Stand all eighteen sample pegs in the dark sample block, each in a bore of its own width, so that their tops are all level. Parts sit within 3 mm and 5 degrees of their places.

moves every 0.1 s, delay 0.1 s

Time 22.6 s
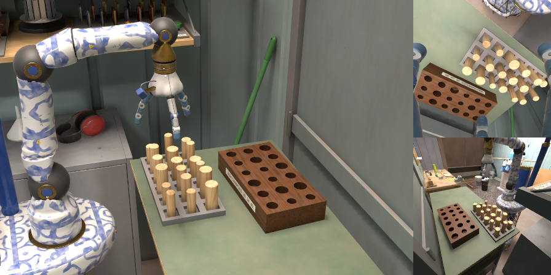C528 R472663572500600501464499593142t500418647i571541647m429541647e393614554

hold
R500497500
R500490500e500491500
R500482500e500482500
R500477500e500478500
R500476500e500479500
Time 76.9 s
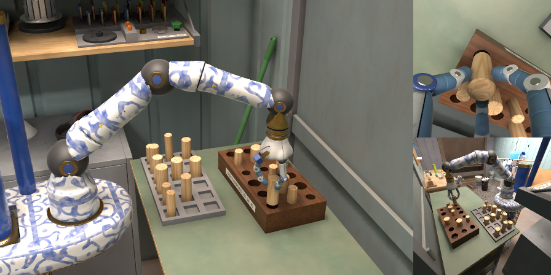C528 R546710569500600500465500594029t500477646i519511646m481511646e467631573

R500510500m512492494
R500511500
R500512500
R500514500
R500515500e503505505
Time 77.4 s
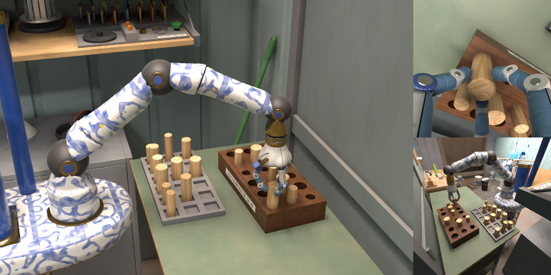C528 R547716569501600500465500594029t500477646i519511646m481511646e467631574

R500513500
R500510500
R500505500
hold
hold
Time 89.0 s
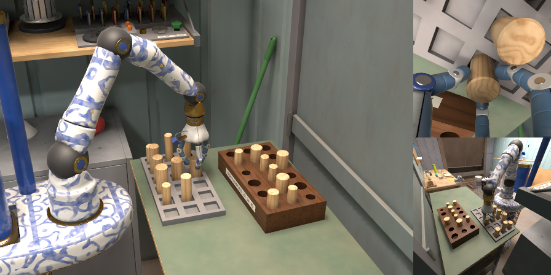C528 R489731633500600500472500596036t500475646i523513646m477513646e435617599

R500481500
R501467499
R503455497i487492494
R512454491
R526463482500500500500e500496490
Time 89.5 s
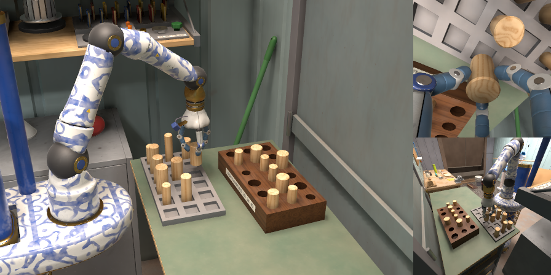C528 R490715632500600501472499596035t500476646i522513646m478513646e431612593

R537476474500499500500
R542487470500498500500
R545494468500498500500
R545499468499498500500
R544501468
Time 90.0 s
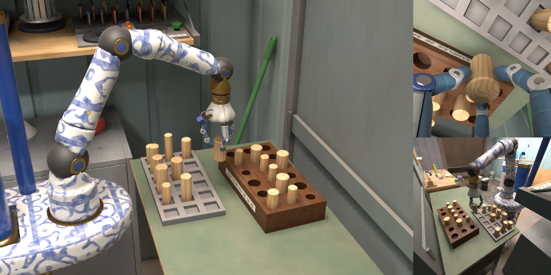C528 R511705617499600501469499595034t500476646i522513646m478513646e438614589

R544503468500498499500
R542506470
R537510474500499499500
R526513482500499499500
R513515491
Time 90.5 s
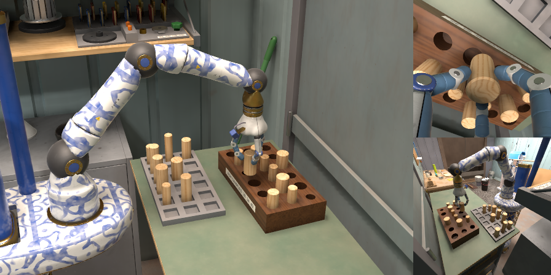C528 R534709601499600500466499594034t500476646i522513646m478513646e455624587

R504512497
hold
hold
hold
R500503498
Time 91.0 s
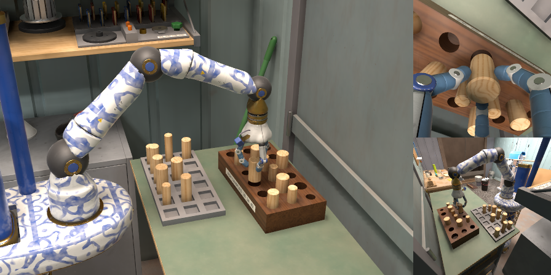C528 R536713600500600501466500594034t500476646i522513646m478513646e459626586

R500506497501500501500
R500508498
R500510499e503505504
R500512500
R500513501
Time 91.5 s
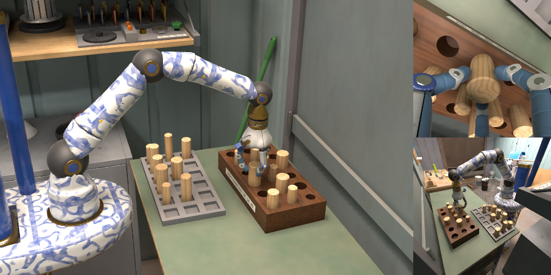C528 R536718599499600501466498594034t500476646i522513646m478513646e460628586

R500511500
R500509500
R500505500
hold
hold
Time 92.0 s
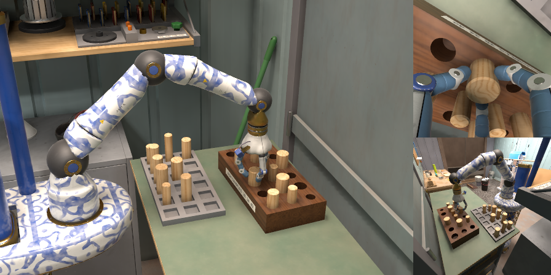C528 R536722599499600501466499594034t500476646i522513646m478513646e461629587

Rt500505498i494496498m506496498
R500501500500501500500t500499500i499500500m501500500
R500500500i501500500m499500500
R500498500500501500500t500499500i501501500m499501500
R500489500t500498500i502501500m498501500
R498477499t500497500i502501500m498501500
R492466499t500495500i504502500m496502500
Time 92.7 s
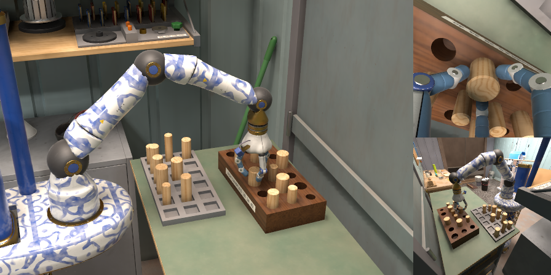C528 R536720599500600501468498595039t500473647i524514646m476514646e460629587

R483462499t500501500i498499500m502499500
R468471498t500504499i496497499m504498499
R456483496500501501500t500502500i499499500m501499500
R451493496t500502500i498499500m502499500
R449501496499501501500t500505499i493496498m506496498
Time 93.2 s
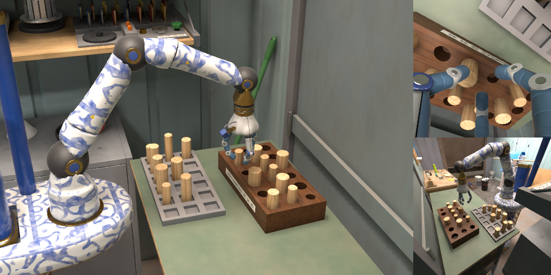C528 R523705598500600502468498595038t500473646i523514646m477513646e446616583

R449507496t500501500i499499500m501500500
R449509496499501501500m499501501
R450511496
R450512496500501501500i502501501
R450512495
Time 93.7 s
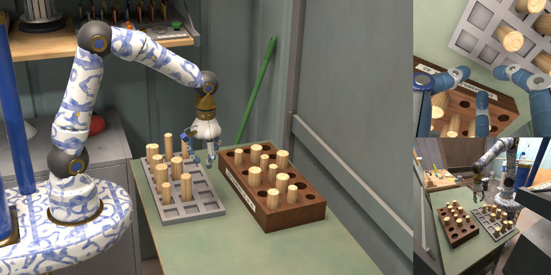C528 R495708596500600501470499595035t500474646i522512646m478513646e426605575

R452511496499501501500
R457511497
R463510497
R475509497
R486508499
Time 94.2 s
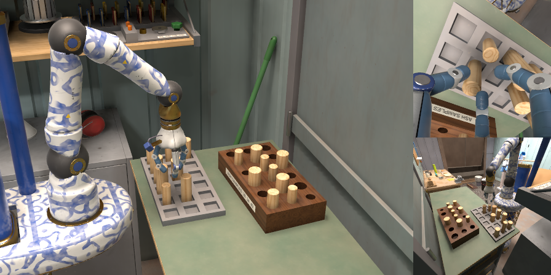C528 R470714593500600500471500596036t500474646i523513647m477513647e412601565

R494505500
hold
hold
hold
R500508500500501500500
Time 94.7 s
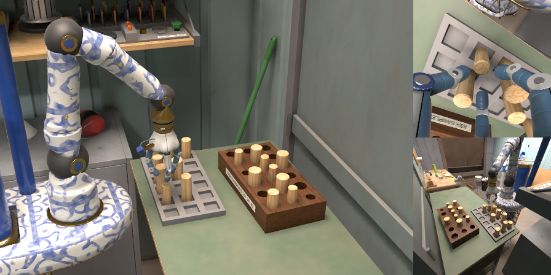C528 R467716593500600500471500596036t500474646i523513647m477513647e411601565

R500516500
R501523501
R501526500500500499500t500502500i497499500m502499500
R500523500t500504500i495497500m504497500
R499517500t500504500
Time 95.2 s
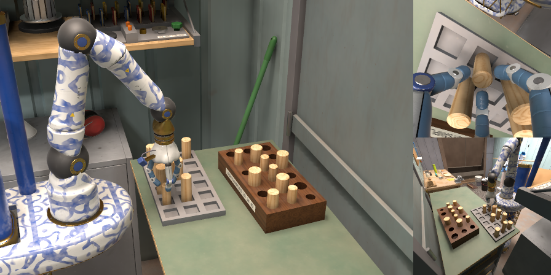C528 R467727593500600500472500596034t500475646i522513647m478513647e417602570

R499509500t500504500i495497500m504497500
R500503500t500504500i495497500m504498500
Rt500502500i495497500m505498500
Rt500502499i496498498m504498498
R500498500t500506497i491495495m508495496
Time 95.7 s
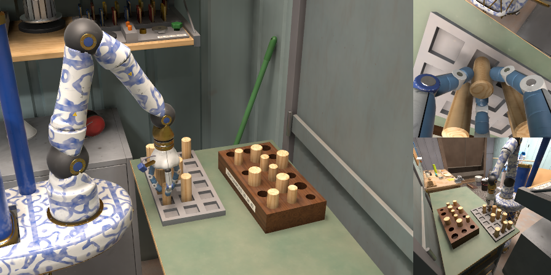C528 R467731593500600500472500596025t500479647i517510648m482510647e421603573

R500489500t500511495i486492492m513493493
R500477500m513493493
R500464500
R503455500
R509453502500499500500
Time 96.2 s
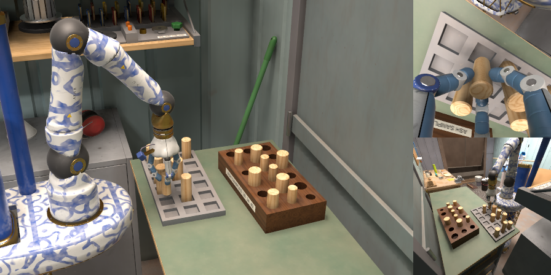C528 R467718593501600500472500596023t500480646i516509647m483510646e414602567

R516454505500497501500
R528463509500493501500
R539474512499490500500
R545486515499488500500
R548496516500487500500e535508533
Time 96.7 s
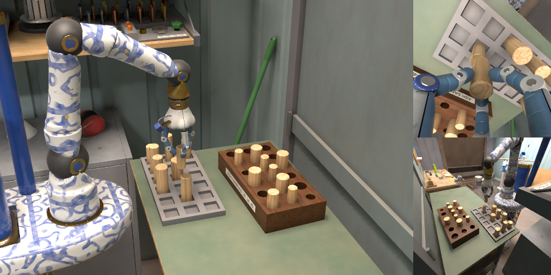C528 R481699598500600500461500592023t500480646i516509647m483510646e412601565

R549505516500486500500
R549510516500486500500
R548513515501487499500
R548514515501487499500m512492494
R547514515500487499500
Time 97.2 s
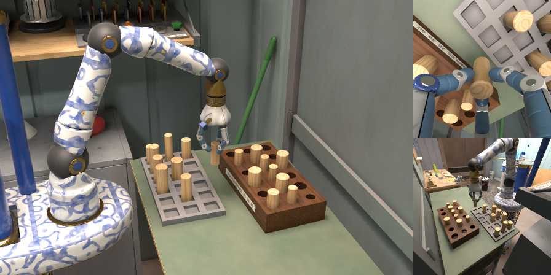C528 R507702607499600500439499579023t500480646i516509647m483510646e433609582

R547515515500487499500
R542515514501489499500
R535515511501491499500
R522514507
R510513503
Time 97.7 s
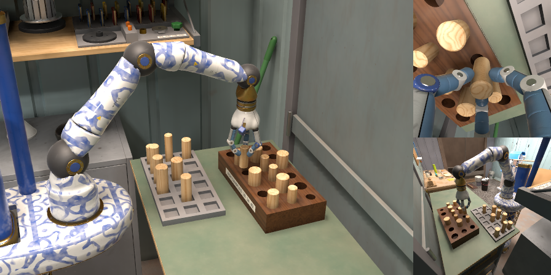C528 R529710614499600500424499565023t500480646i516509647m483509646e454624590

R503508501501499499500
hold
R500500500500500499500
hold
R500500500
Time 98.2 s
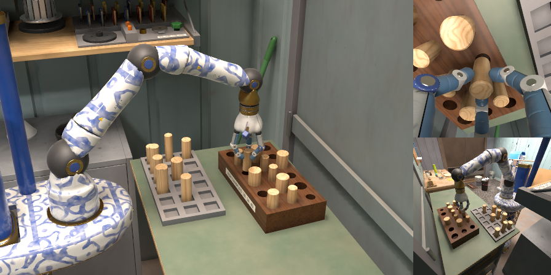C528 R531713614500600500424500565023t500480646i516509647m483509646e456626591

R499503500500500499500
R498506500500500498500
R498508500
R499510500
R500512500
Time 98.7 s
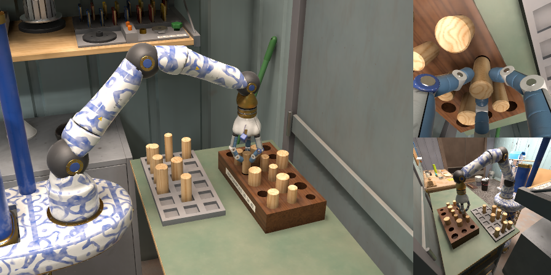C528 R530716615502600500424501565023t500480646i516509647m483509646e455626591

R500513500
R500512500
R500509499
R500504499
R500501500
